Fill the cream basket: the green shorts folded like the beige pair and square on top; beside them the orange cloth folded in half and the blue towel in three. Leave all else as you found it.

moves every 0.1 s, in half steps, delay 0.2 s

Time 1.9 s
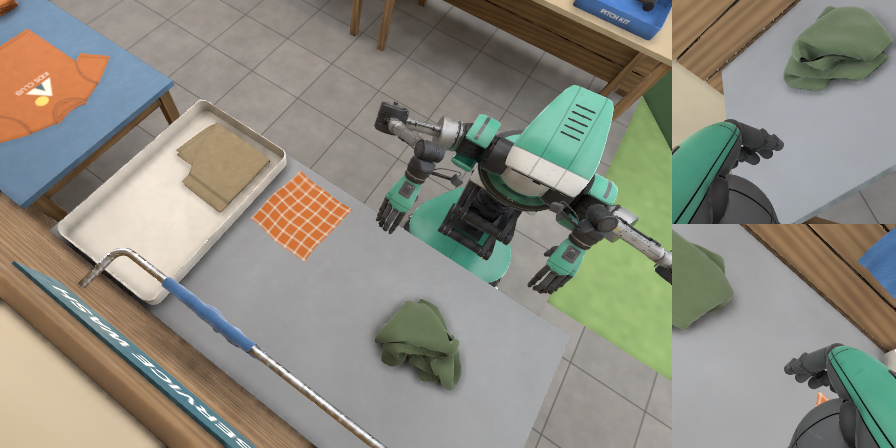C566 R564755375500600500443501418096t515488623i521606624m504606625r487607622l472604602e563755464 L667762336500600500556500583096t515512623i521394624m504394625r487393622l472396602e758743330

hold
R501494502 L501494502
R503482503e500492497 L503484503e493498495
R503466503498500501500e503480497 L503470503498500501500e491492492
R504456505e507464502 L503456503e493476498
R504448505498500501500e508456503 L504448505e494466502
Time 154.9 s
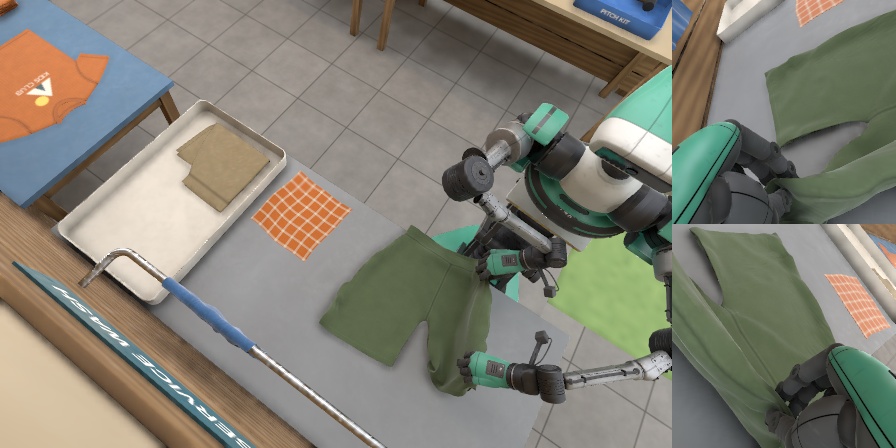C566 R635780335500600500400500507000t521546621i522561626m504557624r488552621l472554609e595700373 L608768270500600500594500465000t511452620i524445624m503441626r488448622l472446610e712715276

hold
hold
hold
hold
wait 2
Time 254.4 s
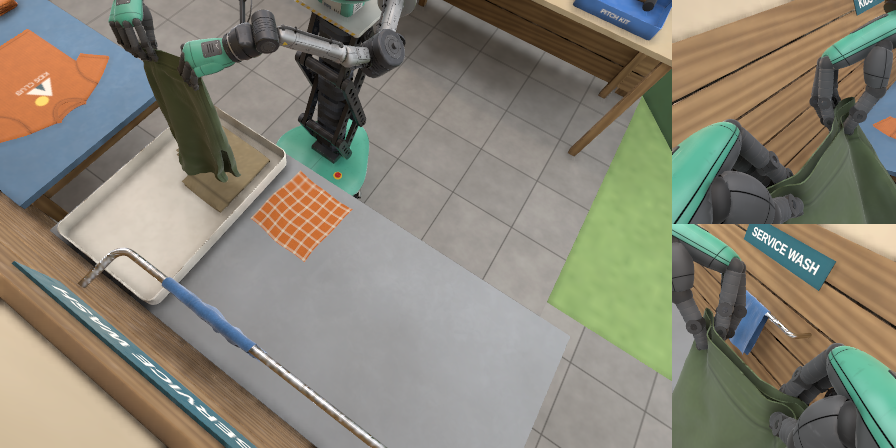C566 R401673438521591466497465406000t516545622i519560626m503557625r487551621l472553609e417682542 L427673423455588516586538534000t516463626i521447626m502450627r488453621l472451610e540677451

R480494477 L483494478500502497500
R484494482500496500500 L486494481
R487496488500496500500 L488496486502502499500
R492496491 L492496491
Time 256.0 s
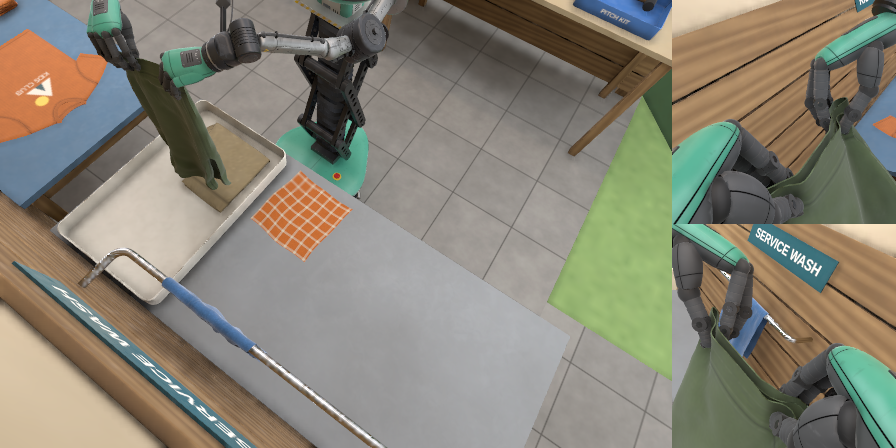C566 R394671429524592468503467406000t516545622i519560626m503557625r487551621l472553609e421662532 L420671414458589518588535532000t516463626i521447626m502450627r488453621l472451610e526670452

B532499500
B531499500
R502494506500498500500 B529500500
B524500499
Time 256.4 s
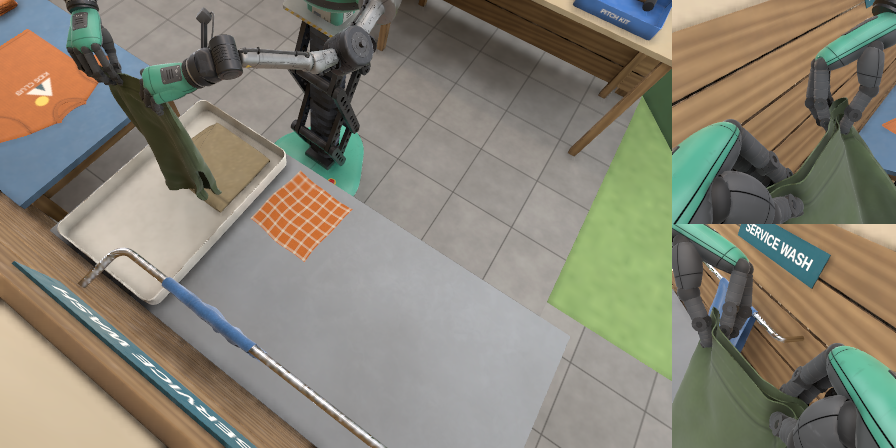C566 R384673416525592469503467405000t516545622i519560626m503557625r487551621l472553609e412662519 L410672402458589519588535533000t516463626i521447626m502450627r488453621l472451610e517670440

B518500499
B511500500
R504494507
hold
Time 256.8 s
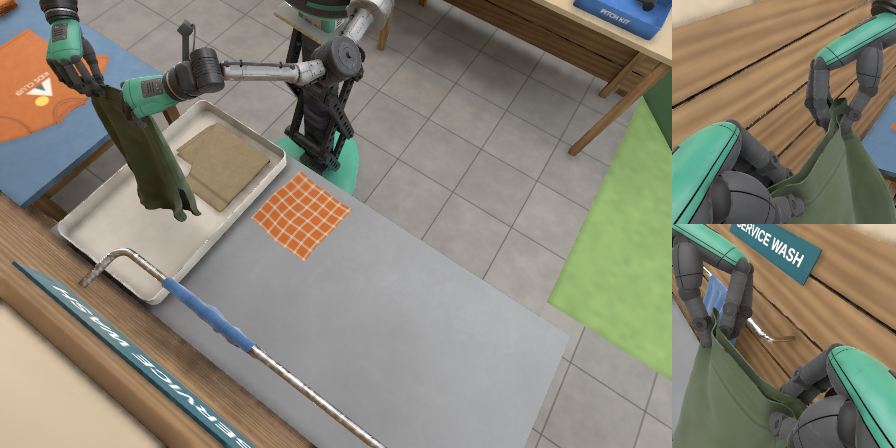C566 R377673409525592469503468405000t516545622i519560626m503557625r487551621l472553609e407660513 L403672394458589519588535532000t516463626i521447626m502450627r488453621l472451610e511670434

hold
hold
hold
hold
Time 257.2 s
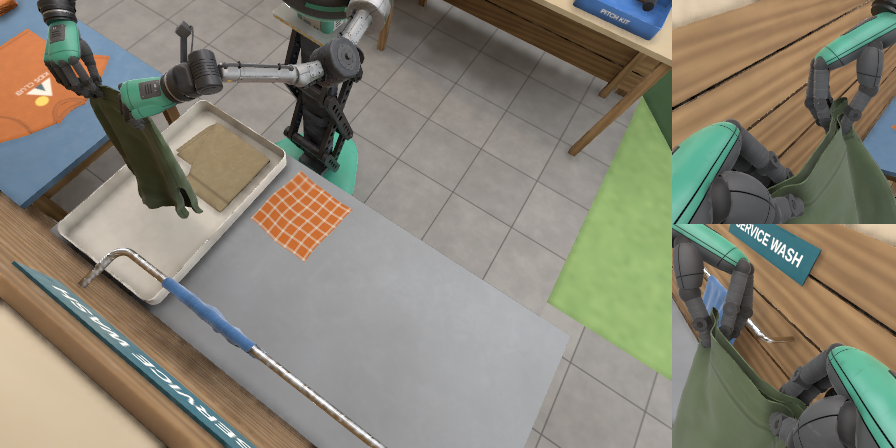C566 R378672410525592469503467406000t516545622i519560626m503557625r487551621l472553609e407660513 L404671395458589519588535532000t516463626i521447626m502450627r488453621l472451610e511670434

hold
hold
hold
R503496503
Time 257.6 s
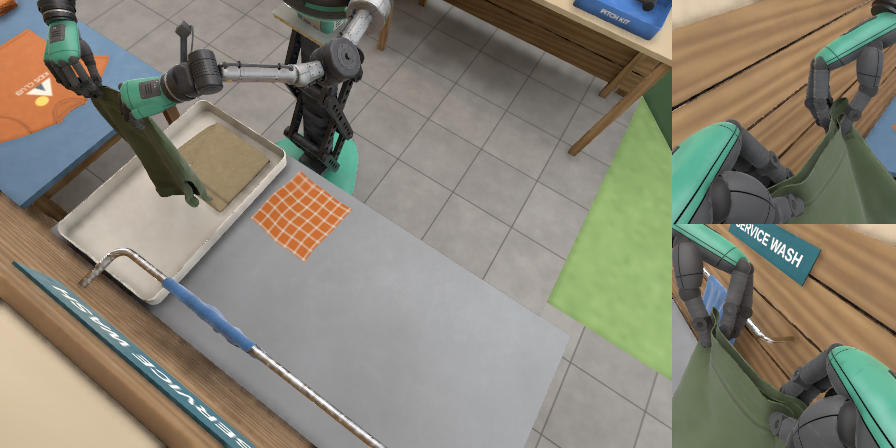C566 R378672409525592469503467405000t516545622i519560626m503557625r487551621l472553609e407660513 L404672394458589519588535532000t516463626i521447626m502450627r488453621l472451610e511670434

L501498502
hold
hold
hold
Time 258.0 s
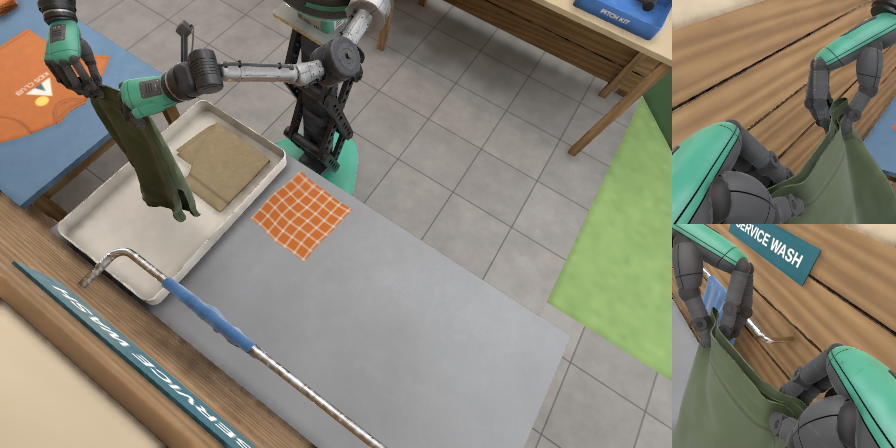C566 R378672409525592469503467406000t516545622i519560626m503557625r487551621l472553609e407660513 L404672395458589519588535532000t516463626i521447626m502450627r488453621l472451610e511670434

hold
hold
hold
hold
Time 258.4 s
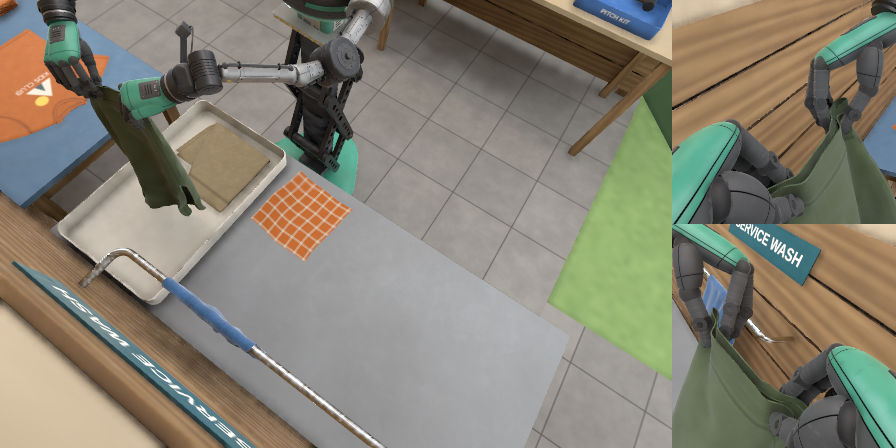C566 R378672409525592469503467406000t516545622i519560626m503557625r487551621l472553609e407660513 L404672395458589519588535532000t516463626i521447626m502450627r488453621l472451610e511670434

hold
hold
hold
hold
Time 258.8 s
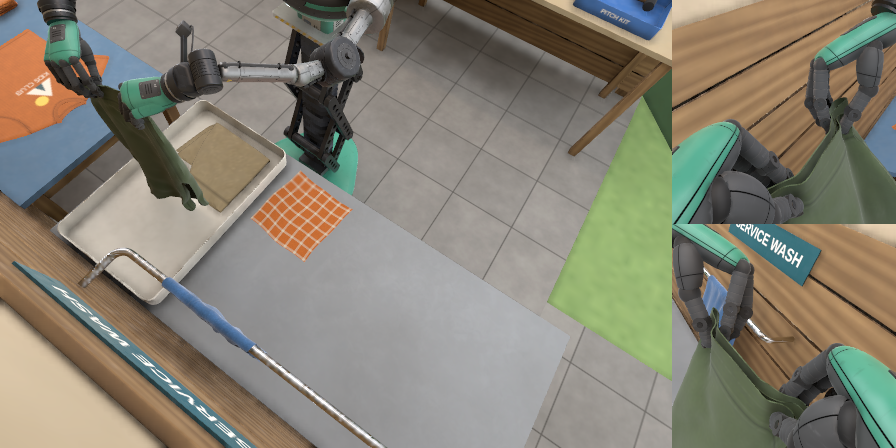C566 R378672409525592469503467406000t516545622i519560626m503557625r487551621l472553609e407660513 L404672395458589519588535532000t516463626i521447626m502450627r488453621l472451610e511670434

hold
hold
hold
hold
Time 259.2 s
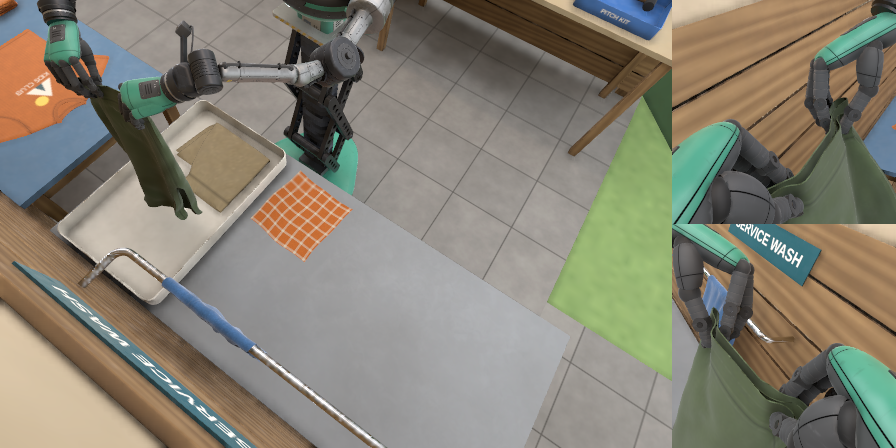C566 R378672409525592469503467406000t516545622i519560626m503557625r487551621l472553609e407660513 L404672395458589519588535532000t516463626i521447626m502450627r488453621l472451610e511670434

hold
hold
hold
hold
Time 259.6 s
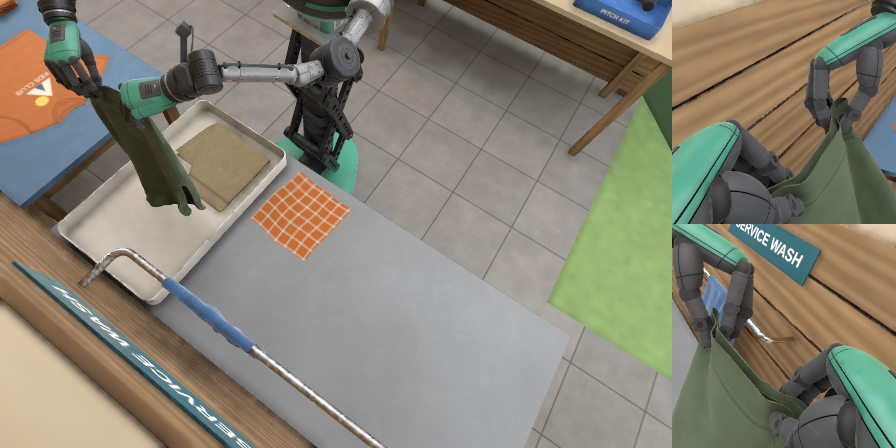C566 R378672409525592469503467406000t516545622i519560626m503557625r487551621l472553609e407660513 L404672395458589519588535532000t516463626i521447626m502450627r488453621l472451610e511670434

hold
hold
hold
hold
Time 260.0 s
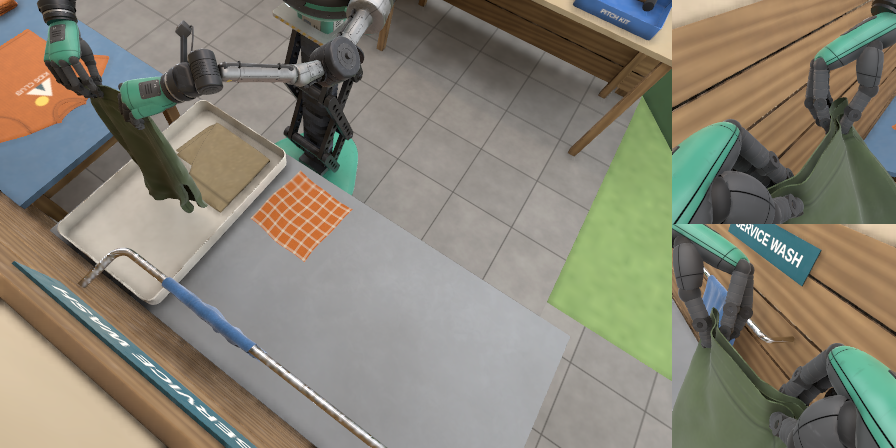C566 R378672409525592469503467406000t516545622i519560626m503557625r487551621l472553609e407660513 L404672395458589519588535532000t516463626i521447626m502450627r488453621l472451610e511670434

hold
hold
hold
hold
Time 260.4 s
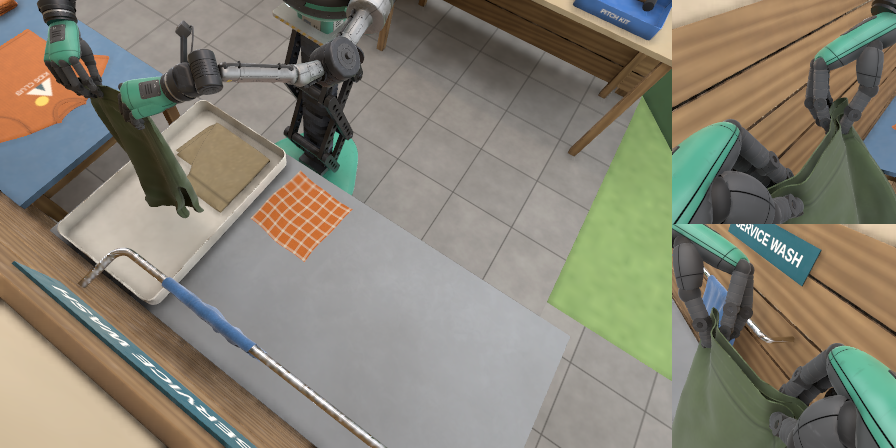C566 R378672409525592469503467406000t516545622i519560626m503557625r487551621l472553609e407660513 L404672395458589519588535532000t516463626i521447626m502450627r488453621l472451610e511670434

hold
hold
hold
hold
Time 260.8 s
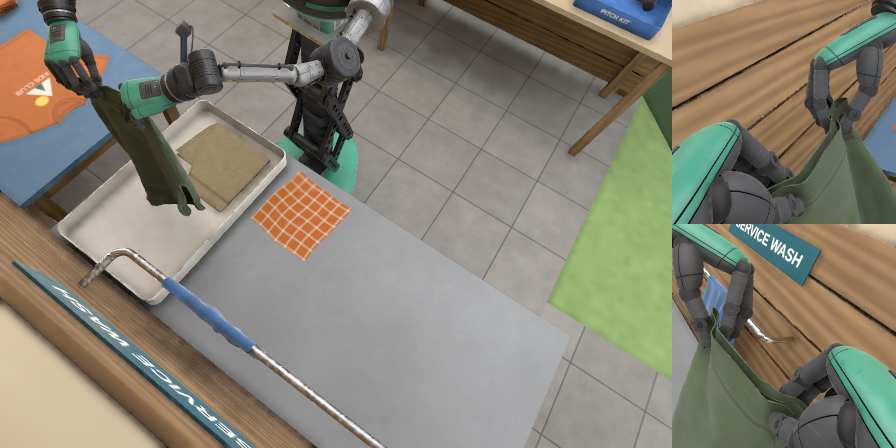C566 R378672409525592469503467406000t516545622i519560626m503557625r487551621l472553609e407660513 L404672395458589519588535532000t516463626i521447626m502450627r488453621l472451610e511670434

hold
hold
hold
hold
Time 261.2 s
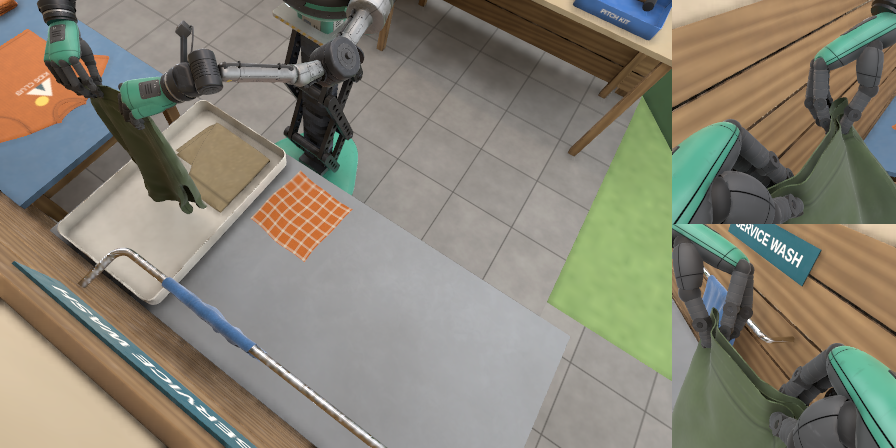C566 R378672409525592469503467406000t516545622i519560626m503557625r487551621l472553609e407660513 L404672395458589519588535532000t516463626i521447626m502450627r488453621l472451610e511670434

hold
hold
hold
hold
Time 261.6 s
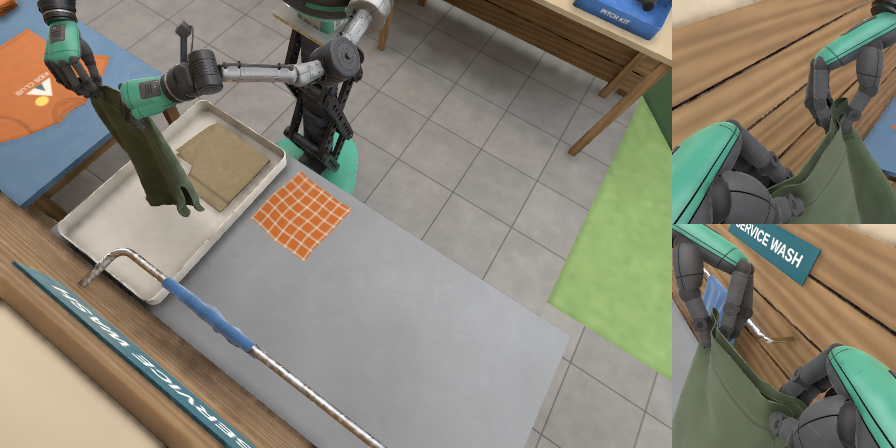C566 R378672409525592469503467406000t516545622i519560626m503557625r487551621l472553609e407660513 L404672395458589519588535532000t516463626i521447626m502450627r488453621l472451610e511670434

hold
hold
hold
hold
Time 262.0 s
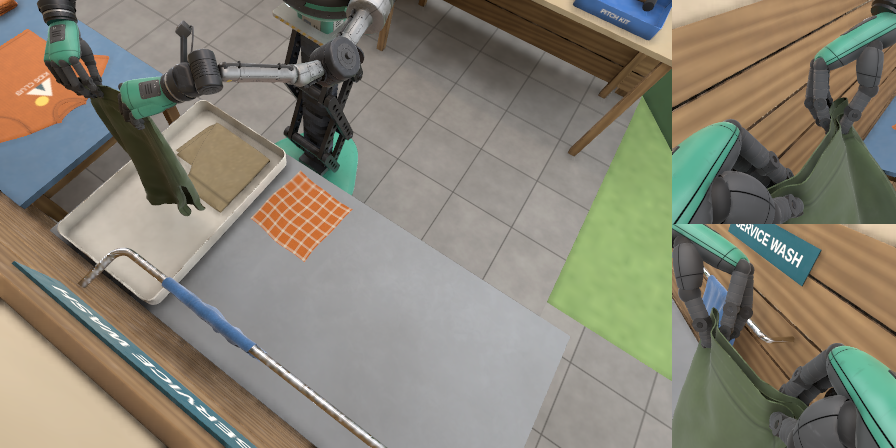C566 R378672409525592469503467406000t516545622i519560626m503557625r487551621l472553609e407660513 L404672395458589519588535532000t516463626i521447626m502450627r488453621l472451610e511670434

hold
hold
R500504503 L501504502
R500512503 L503512503
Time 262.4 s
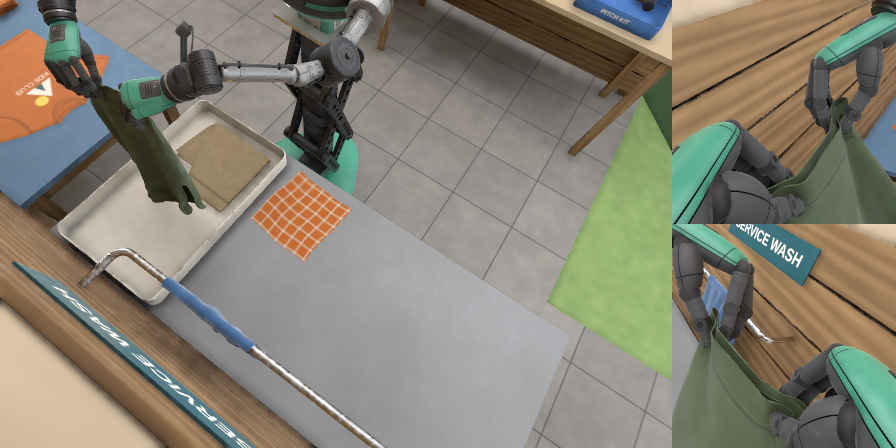C566 R378672409525592469503467406000t516545622i519560626m503557625r487551621l472553609e407660513 L404672395458589519588535532000t516463626i521447626m502450627r488453621l472451610e511670434

R501524502500498500500 L503524503500498500500
R500532500 L501532502502496499500
R500536500503496500500 L501540502
R500538500503496500500 L501538504500498497500
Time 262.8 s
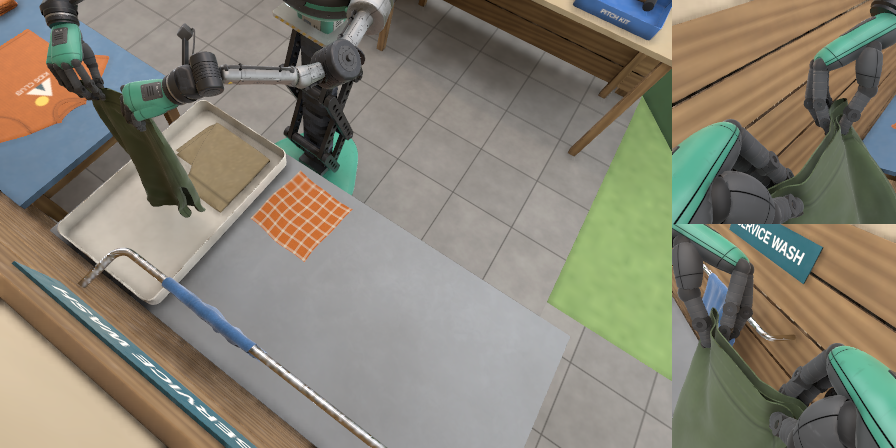C566 R378675409525592469504467406000t516545622i519560626m503557625r487551621l472553609e407663513 L404674395458589518588535533000t516463626i521447626m502450627r488453621l472451610e512672433

R501532502 L501534504500498497500
R501528502500498500500 L504528505
R501518504 L505520506500498500500
R504512507 L508514509498498501500
